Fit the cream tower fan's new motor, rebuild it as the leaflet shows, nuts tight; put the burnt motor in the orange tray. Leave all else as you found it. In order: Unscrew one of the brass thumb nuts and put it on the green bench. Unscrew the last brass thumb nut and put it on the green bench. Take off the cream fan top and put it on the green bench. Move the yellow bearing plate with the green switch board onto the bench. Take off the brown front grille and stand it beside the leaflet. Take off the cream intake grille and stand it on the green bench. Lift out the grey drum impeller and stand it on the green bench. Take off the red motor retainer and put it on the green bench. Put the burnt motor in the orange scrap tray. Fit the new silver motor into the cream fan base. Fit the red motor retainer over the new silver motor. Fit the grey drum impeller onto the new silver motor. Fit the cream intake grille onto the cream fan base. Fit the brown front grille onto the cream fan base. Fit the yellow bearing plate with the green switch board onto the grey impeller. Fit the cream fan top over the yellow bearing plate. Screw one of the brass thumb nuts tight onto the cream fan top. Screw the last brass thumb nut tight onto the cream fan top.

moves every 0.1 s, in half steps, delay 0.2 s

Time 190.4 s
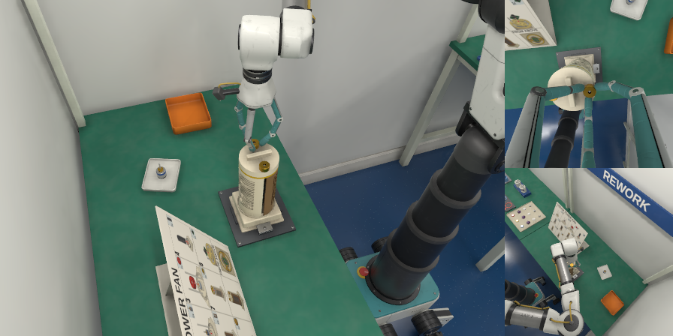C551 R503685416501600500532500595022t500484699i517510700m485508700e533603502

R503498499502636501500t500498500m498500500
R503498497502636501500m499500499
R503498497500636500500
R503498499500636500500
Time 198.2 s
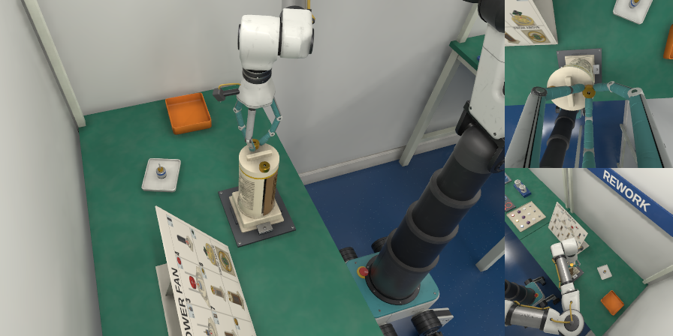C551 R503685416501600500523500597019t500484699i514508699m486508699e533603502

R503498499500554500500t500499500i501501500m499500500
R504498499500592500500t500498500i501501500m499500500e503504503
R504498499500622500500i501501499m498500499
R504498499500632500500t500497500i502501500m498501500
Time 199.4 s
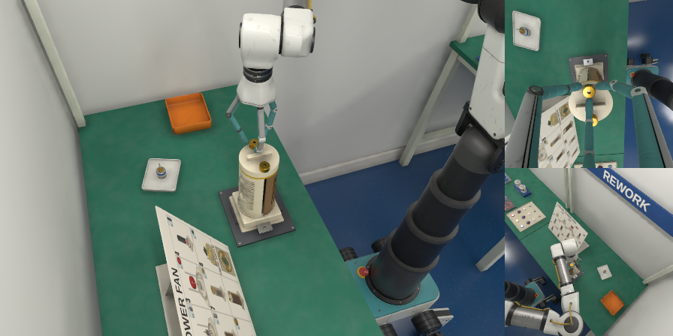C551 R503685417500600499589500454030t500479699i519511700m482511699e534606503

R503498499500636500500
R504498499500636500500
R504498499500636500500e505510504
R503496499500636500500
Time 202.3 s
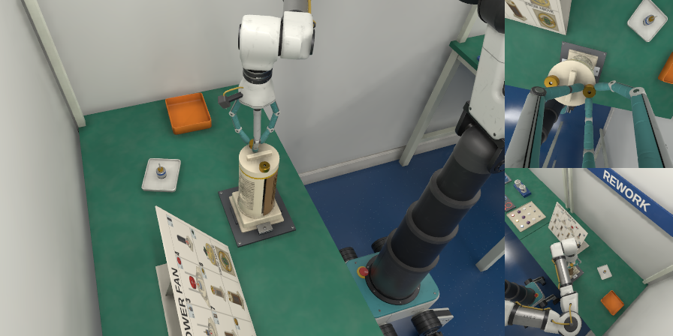C551 R503685416500600501493500600023t500483700i516510700m484509700e535616501

R503498499500420500500t500507498i491495497m508496497e500486506
R503498499500390500500t500512495i485491494m515492494
R503498499500374500500i485490494m515492494
R503496499499368502500t500511496m516492494
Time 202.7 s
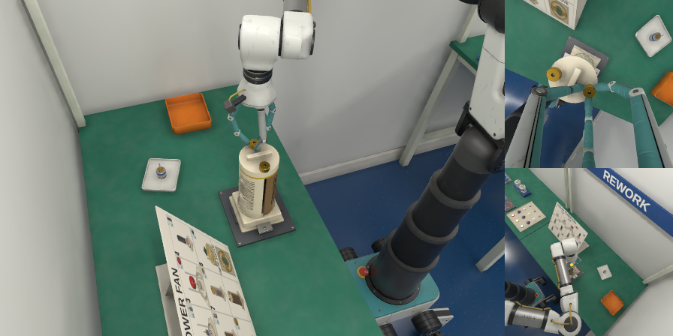C551 R503685416501600500455500589020t500485699i514510699m486508700e535614502

R503496499499366502500i486489494
R503496499499364502500t500512496m517492493e501482509
R503496499500364500500i485489494
R503496499500364500500m518492493
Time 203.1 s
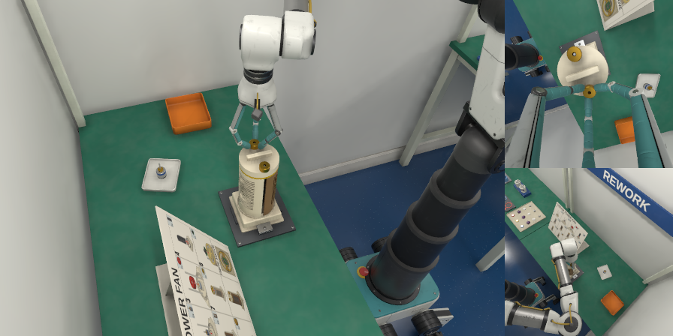C551 R503685416500600500409500542019t500485699i514509699m486507699e535613502

R503496497500366500500t500514495i483488493m519492493
R503496497500366500500
R503496497500366500500i483487493m520491492
R503496497500364500500i482487492e501486504
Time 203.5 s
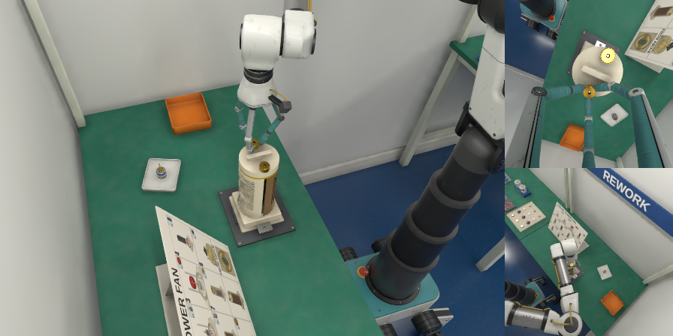C551 R503685417500600500406500466019t500485699i514509699m486508699e535611503

R503496497500364500500
R503496497500364500500t500515495i481487492m521490492
R505496498500366500500
R505496498500366500500m522490491e502490507
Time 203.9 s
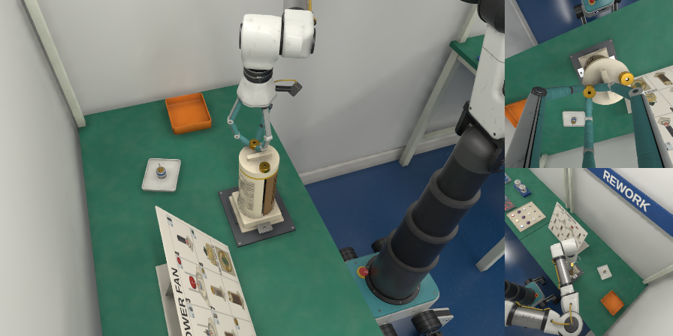C551 R503685416500600500458500409019t500485699i514509699m486508699e534609503

R505496498500364500500
R505496498499364502500
R504496499499364502500e501484504
R504496499499366502500
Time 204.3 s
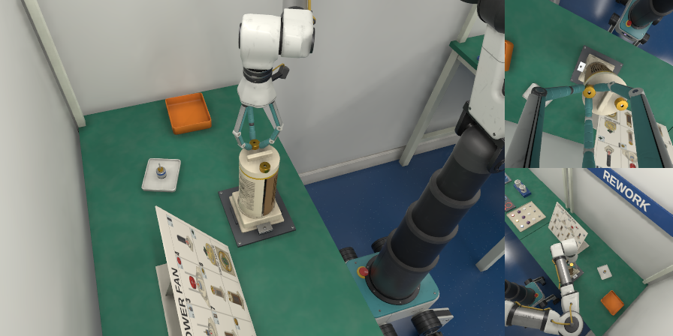C551 R503685416500600499534499406019t500485699i514509699m486508699e534608503

R504496499502366501500
R503496497502366501500
R503496497500364500500
R503496497500364500500
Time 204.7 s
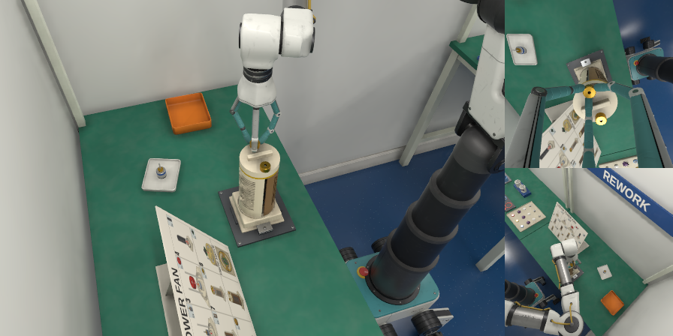C551 R503685416500600499590500457019t500485699i514509699m486508699e534605503

R504496499500364500500e501486504
R504496499499364502500
R504496499499366502500
R504496499500366500500
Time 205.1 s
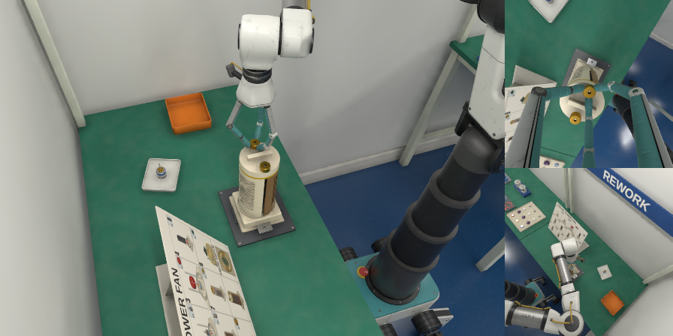C551 R503685416501600500590499543018t500485699i514509699m486508699e533604502

R504496499500366500500
R503496499500388500500
R503496499500430500500
hold
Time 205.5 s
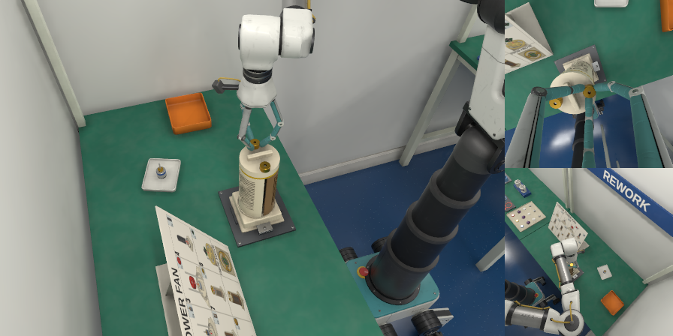C551 R503685416501600500536500593018t500485699i514509699m487508699e533603502

hold
hold
hold
R502496501499506502500t500512496i485490494m516493494
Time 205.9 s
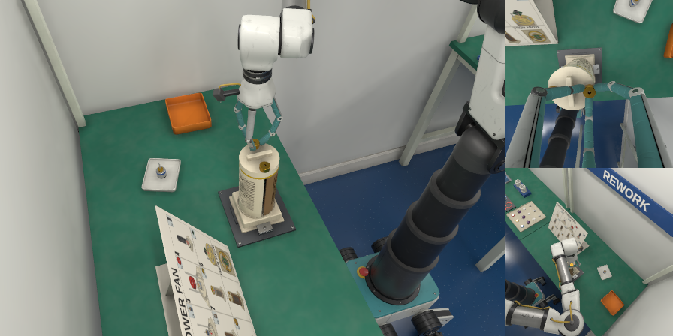C551 R503685416501600500523500597018t500485699i514509699m487508699e533603502

R502496501499518502500t500504499i495497498m505497498
R502496501500554500500t500499500i501500500m499500500e502494505
R503496499500592500500t500499500i501501500m499501500
R503496499500620500500t500499500i501502500m499501500
R504498499500632500500t500499500i502502500m498501500
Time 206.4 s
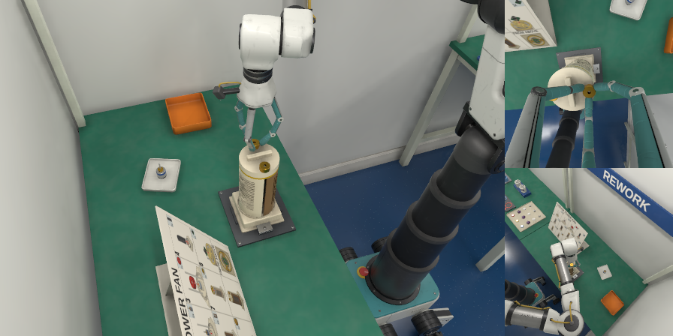C551 R503685416500600500533500594021t500484699i516508699m486508699e533603502

R504498499500636500500t500498500i502502500m498501500
R503498499500636500500i501501500
R503498499501636498500m499500500e503506503
R503498497501636498500t500499500m499500500
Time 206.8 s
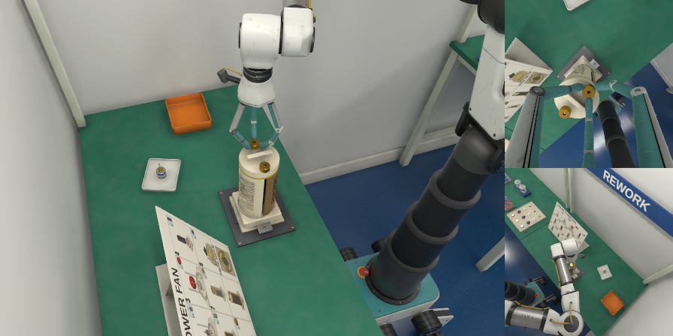C551 R503685416500600499587500549026t500481699i518511699m483510699e534604503

R503498497500636500500t500498500
R505498498500636500500i501500500
R504498499500636500500m499501500e504508501
R503498499500636500500
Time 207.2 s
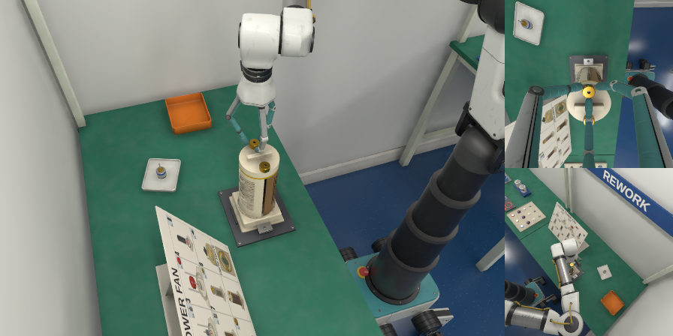C551 R503685416500600499593500463029t500479699i518511699m482510699e534606503

R503498499500636500500
R503498497500638500500
R503498499500638500500e503506503
R503496499500636500500
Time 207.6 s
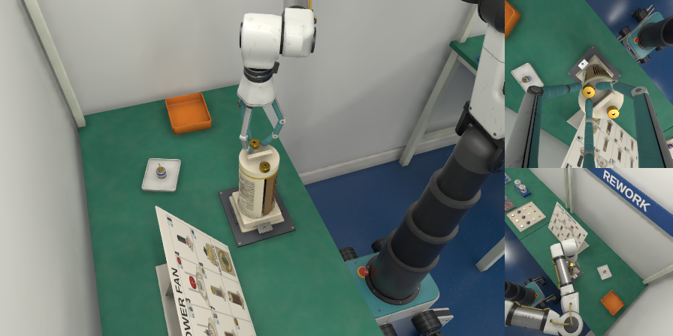C551 R503685416500600499548499412031t500479699i519511699m481511699e534607503

R503498499501636498500
R503498497500636500500
R503498497500636500500
R503498497500636500500e503506503
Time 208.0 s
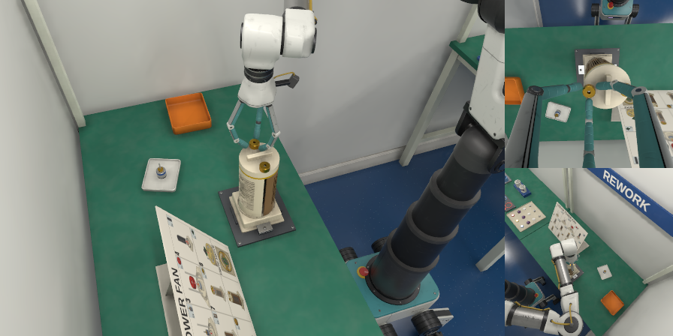C551 R503685416499600500471500404031t500479699i519511699m481511699e534608503

R503498499500636500500
R503498499500638500500i501501501
R503498499500638500500
R503498499500636500500
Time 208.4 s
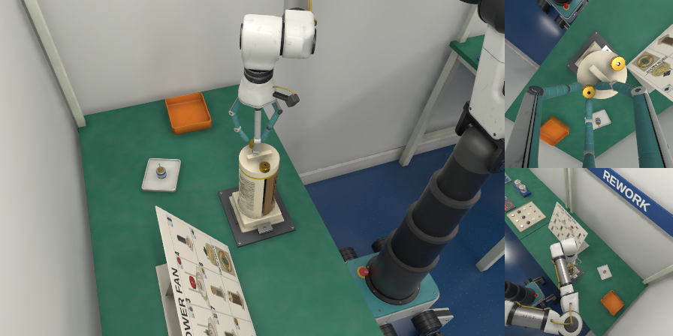C551 R503685416500600500411500454030t500479699i519511699m481511699e534610502

R503496499500636500500e505508504
R503496497500636500500
R503496497500636500500
R503498499500636500500
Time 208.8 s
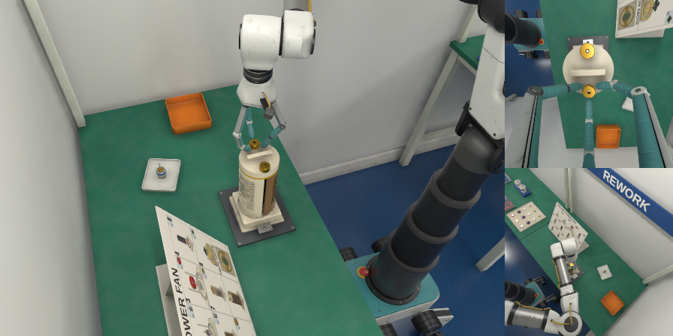C551 R503685416500600500405500531031t500479699i519511700m481511699e535612502

R503498499500636500500e505508504
R503498499502630501500
R503498499502594501500t500499500
hold
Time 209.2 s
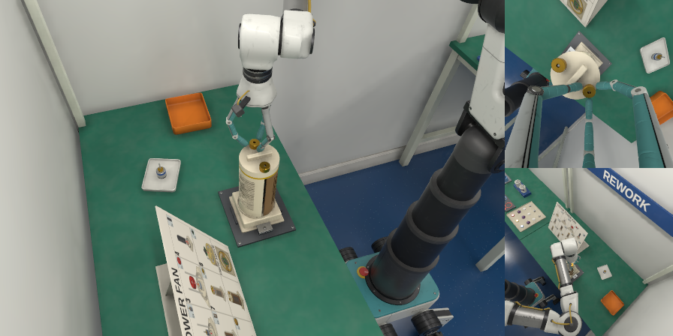C551 R503685416501600500455500589030t500479699i519511700m481511699e535614502

R503498499499518502500
hold
hold
hold
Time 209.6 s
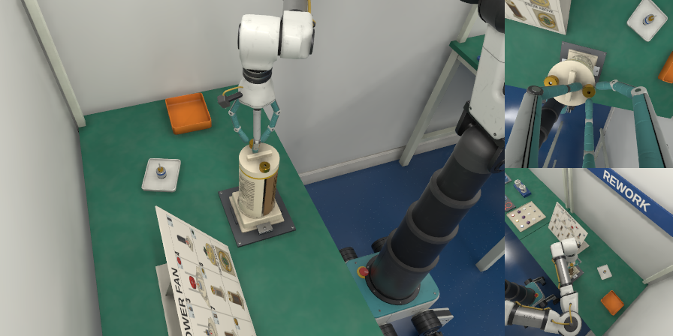C551 R503685416500600500495500600031t500478699i519511700m481511699e535615502

R505498498500496500500t500504500i495497500m504497500
R504498499500490500500
R504498499500484500500t500504500i495497500m504497500
R503498499500472500500t500504500i499499499m504498500
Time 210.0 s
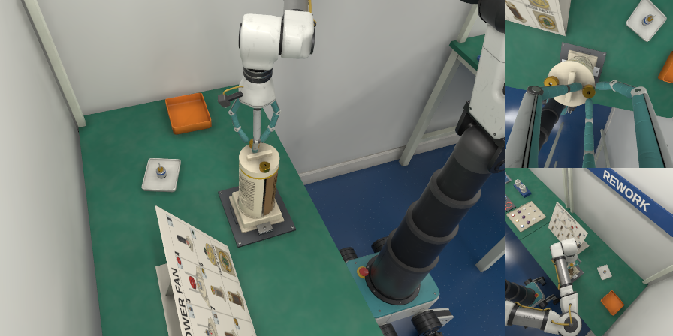C551 R503685416500600500495500600028t500479699i518510700m482511699e535615502

R503498497500438500500t500499500m501500500
R503498497500404500500t500505498i491495497m508496497
R503498499502378501500t500510496i484491494m514493494e499488504
R503496499500370500500t500511496i484489494m515492494
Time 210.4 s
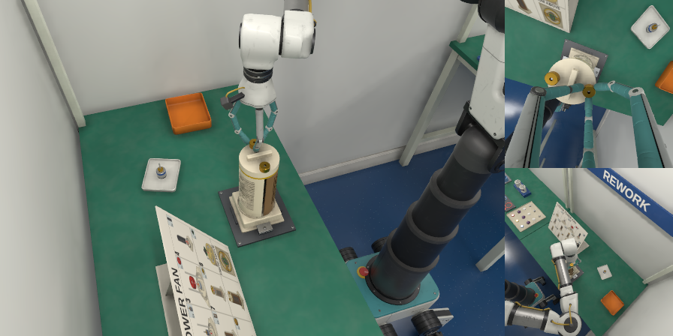C551 R503685416500600500478500598022t500482700i516509700m485508700e535615502

R503496499500366500500t500510497
R503496499500366500500
R503496497500364500500e500484506
R503496497500364500500t500511497i483488494m517493494
